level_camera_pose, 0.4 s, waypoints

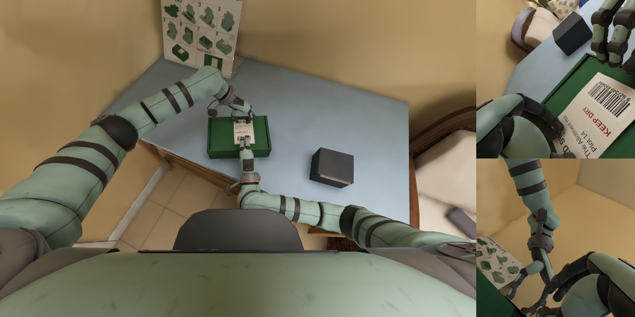R 21 485 286, -3 42 91, -4 -91 42, 18, tips 12 24 105, 18 54 105, 3 55 105. L 15 502 398, 0 100 0, -100 0 -4, 27, tips 12 -20 104, 18 -60 105, 3 -59 105. Base. Head 0 57. Camera 1339, 0 91 42, 100 0 0
R505621321497542591496409542018t500500500i500500500m500500500 L504626350500600500400500496027t500500500i500500500m500500500 B500500500 E500500

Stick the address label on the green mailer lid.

R505621322498541591497409541018i500499500m500499500 L504627350500600500400500496035t500505501i499500500m500494502 E501500
